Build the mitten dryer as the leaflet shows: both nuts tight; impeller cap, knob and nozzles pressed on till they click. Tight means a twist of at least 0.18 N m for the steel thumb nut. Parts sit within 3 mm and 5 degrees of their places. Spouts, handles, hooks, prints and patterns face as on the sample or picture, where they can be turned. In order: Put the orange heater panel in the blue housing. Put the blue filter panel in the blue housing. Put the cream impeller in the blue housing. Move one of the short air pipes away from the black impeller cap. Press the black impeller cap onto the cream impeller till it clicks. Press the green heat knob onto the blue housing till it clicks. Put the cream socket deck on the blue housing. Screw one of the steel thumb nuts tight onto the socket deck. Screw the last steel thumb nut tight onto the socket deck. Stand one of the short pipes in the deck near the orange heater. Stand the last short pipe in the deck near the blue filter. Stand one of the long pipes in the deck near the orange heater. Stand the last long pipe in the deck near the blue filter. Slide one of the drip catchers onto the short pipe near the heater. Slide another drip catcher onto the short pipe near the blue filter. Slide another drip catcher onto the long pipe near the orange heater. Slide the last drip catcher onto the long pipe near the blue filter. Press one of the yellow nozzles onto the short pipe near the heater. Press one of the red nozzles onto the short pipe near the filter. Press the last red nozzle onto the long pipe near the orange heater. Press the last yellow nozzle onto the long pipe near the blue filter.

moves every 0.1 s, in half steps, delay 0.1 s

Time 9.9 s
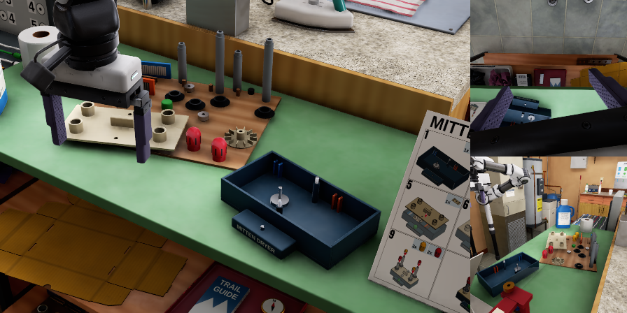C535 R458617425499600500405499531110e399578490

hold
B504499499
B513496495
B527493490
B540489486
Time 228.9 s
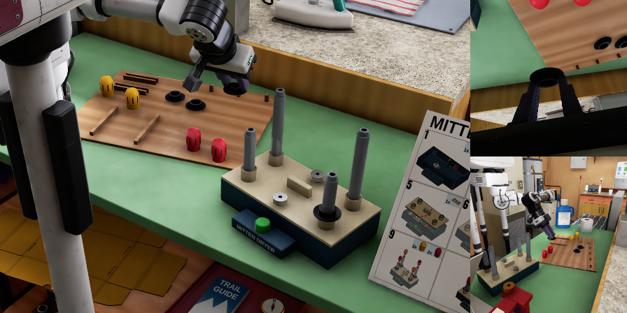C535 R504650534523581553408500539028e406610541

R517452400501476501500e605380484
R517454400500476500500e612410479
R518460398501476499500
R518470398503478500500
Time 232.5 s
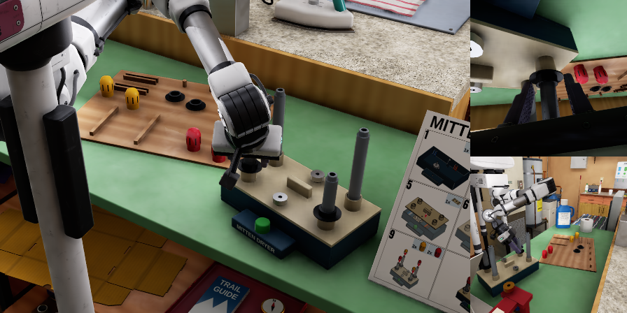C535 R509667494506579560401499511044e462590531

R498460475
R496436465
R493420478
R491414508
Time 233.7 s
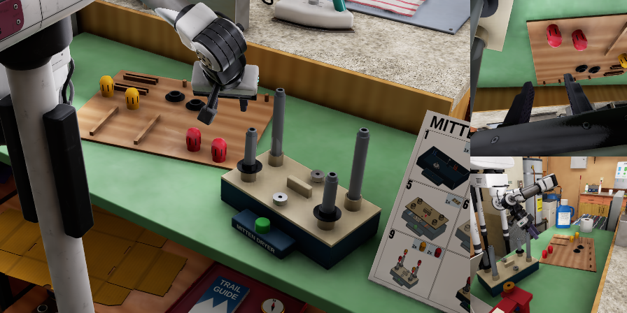C535 R499652519506580560401499511044e425586538

R468532605e412528497
R468534605
R467534607503500500500
R467534607
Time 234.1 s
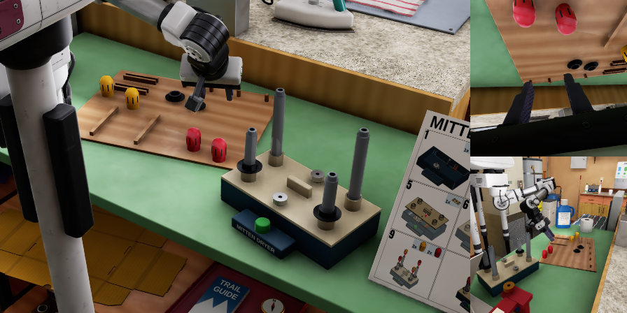C535 R493659541506580560401500511044e407591537

R468532605
R470534604
R469538601e463532494
R472544595
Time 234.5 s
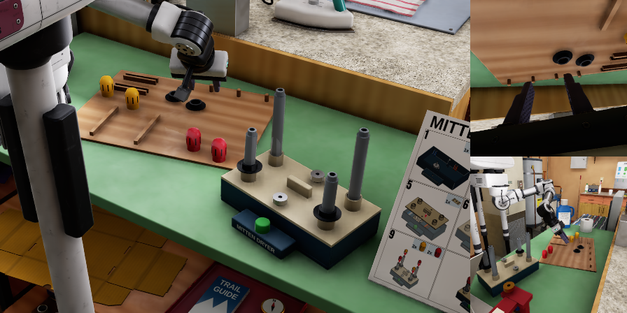C535 R486666563506579561401500511044e396595535

R476544578
R485538551
R492528525
hold
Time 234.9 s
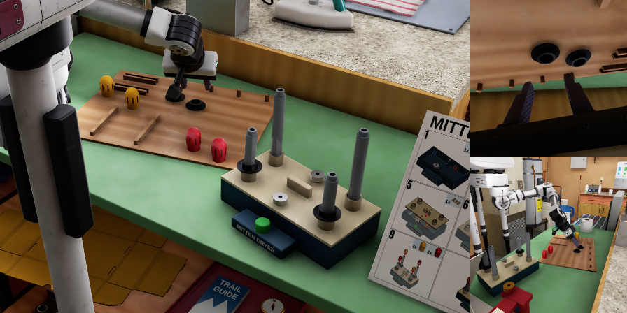C535 R481675580506579560401500511044e391602535

hold
hold
hold
R503518500
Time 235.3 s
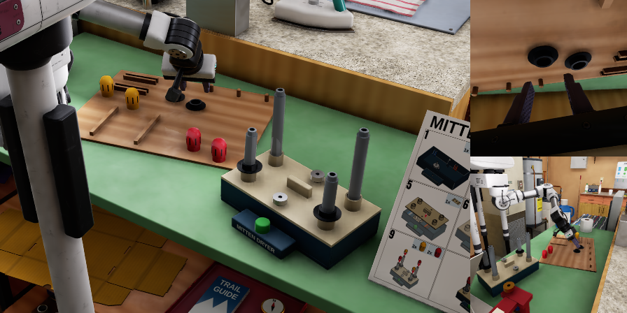C535 R481676581507579561401500511044e391602535

R503534500
R501544499
R500540500
R500526500
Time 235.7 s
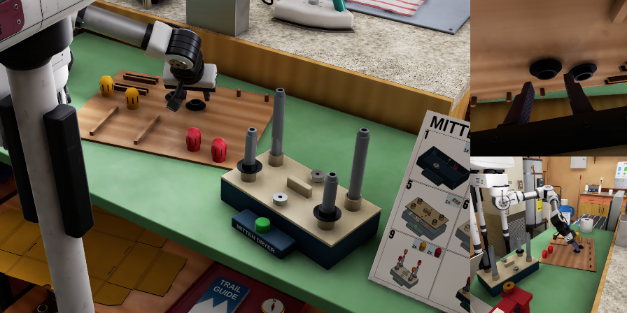C535 R481683581507579561401500510044e392606536

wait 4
R500500500500500500460
R500500500500500500460
R500500500500500500460
hold
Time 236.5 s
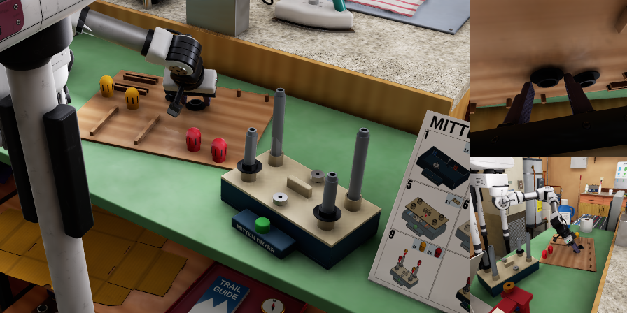C535 R481685581507579561401500510044e393608536

hold
R500500500500500500471
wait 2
R500490500
R500474500
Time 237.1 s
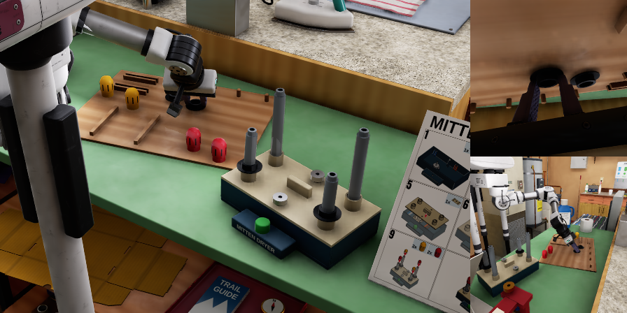C535 R481685581507579561401500510028e393608536

R503450497499504501500
R506424490496512504500e491450486
R514408481491520508500e490440484
R522408469488528511500e495438482
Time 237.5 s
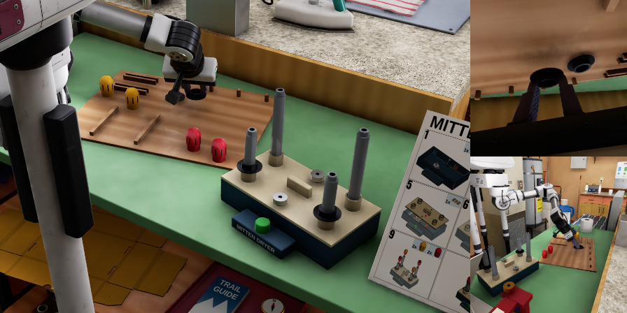C535 R482676580508580560401499514028e392601535

R530416457486532509500e499444483
R538426445486534509500e506454487
R544436438488536508500e510484498
R550448432488536508500e510510509
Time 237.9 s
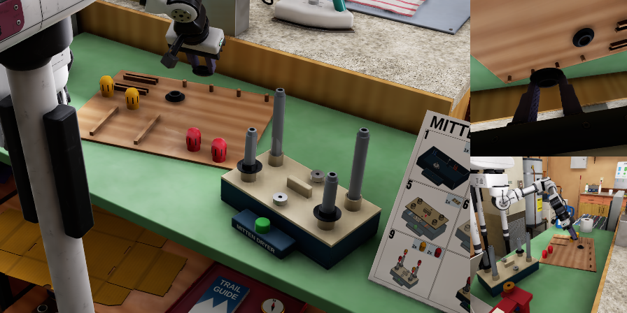C535 R487658571514586549407495536028e391590531

R550456429489536506500e519510512
R552460426490536505500
R553464422490536505500
R556466421490538502500
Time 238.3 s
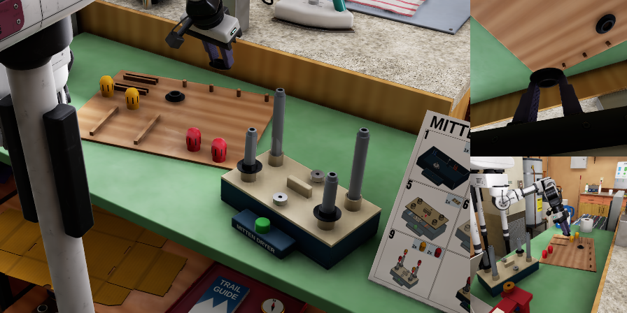C535 R498648556521590538420494559028e395590533

R556466421492538501500
R553464422492538501500
R555464420493538499500
R555464423491538498500
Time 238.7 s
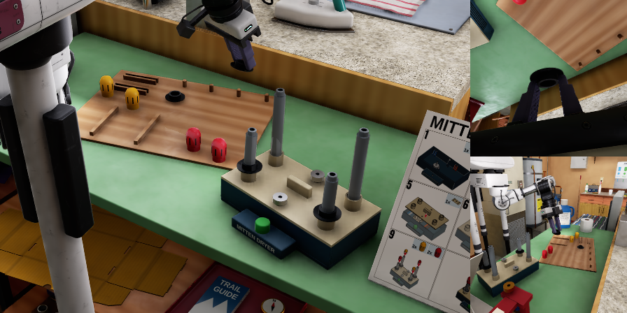C535 R509640539529592525439497579028e402588535

R555464423493538496500
R553464422494538495500
R555464420495538493500
R556464421497538492500
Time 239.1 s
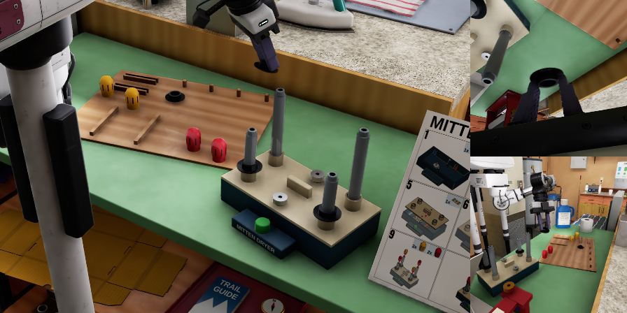C535 R520633523536593512463503593028e411588537

R556464421497538492500
R553464422498536490500
R553462422499536489500
R555462420501536487500
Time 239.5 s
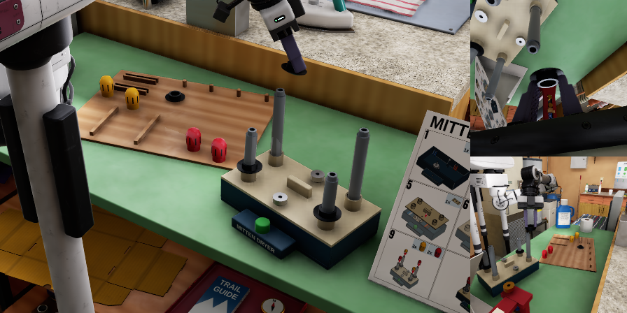C535 R531625507543590499490506599028e423589539

R555464420499536486500
R555466420499536486500
R556474419500536484500
R557484417502536483500
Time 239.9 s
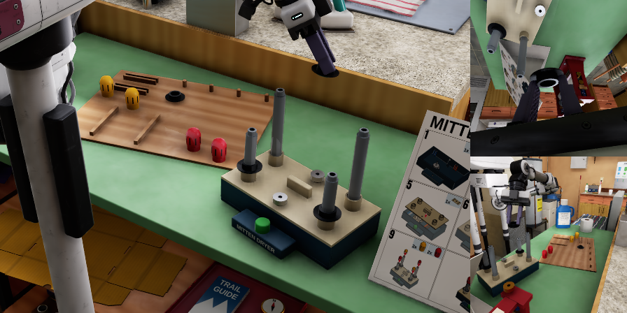C535 R543618490549586487516506598028e436590539

R553512422502532483500
R544544432500524484500
R530562454501516490500
R514556478
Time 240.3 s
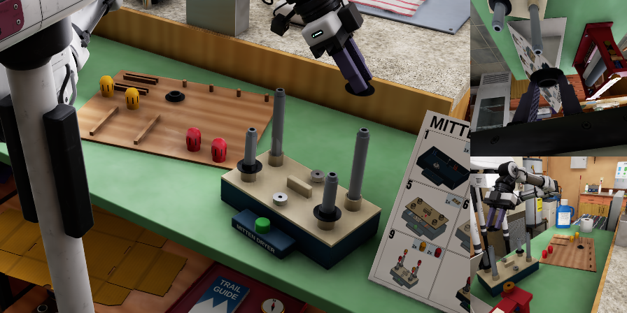C535 R553620474554580476538502592028e449595538

R504538493
hold
hold
hold
